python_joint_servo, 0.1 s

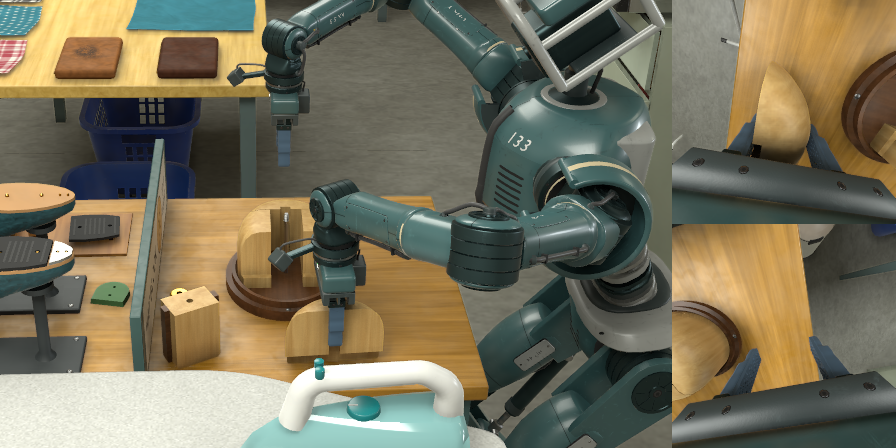R joints 128 42 -124 97 -64 81 -136, 474 -224 133, 1 0 -100, 1 -100 0, 69. L joints 118 48 -120 115 -76 75 -116, 411 203 54, 0 0 -100, 7 -100 0, 58. Torso joints 265. Base. Camera 523 1572 1039, -7 -86 -51, -100 7 3
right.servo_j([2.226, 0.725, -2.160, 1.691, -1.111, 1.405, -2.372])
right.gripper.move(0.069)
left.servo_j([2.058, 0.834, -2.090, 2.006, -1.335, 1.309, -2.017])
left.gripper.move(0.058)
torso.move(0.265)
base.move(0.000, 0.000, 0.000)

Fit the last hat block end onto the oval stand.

right.servo_j([2.227, 0.724, -2.159, 1.690, -1.111, 1.406, -2.371])
left.servo_j([2.060, 0.833, -2.088, 2.003, -1.331, 1.313, -2.010])
left.gripper.move(0.048)
